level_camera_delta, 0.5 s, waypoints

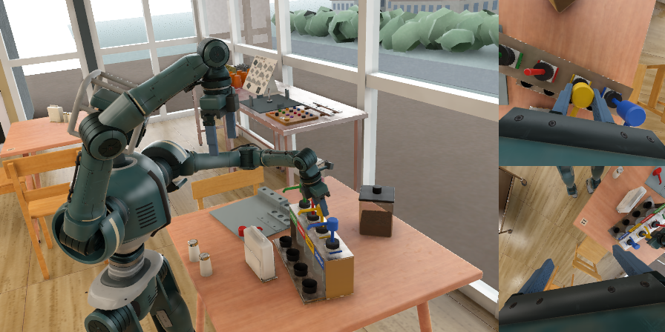R -91 337 976, 0 100 0, 30 0 95, 110. L 190 730 1315, 26 96 10, 37 0 -93, 35. Base. Camera 1804, -3 38 92, 100 8 0

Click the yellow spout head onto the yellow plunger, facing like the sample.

R500500500 L499503500500500500515 B500500500
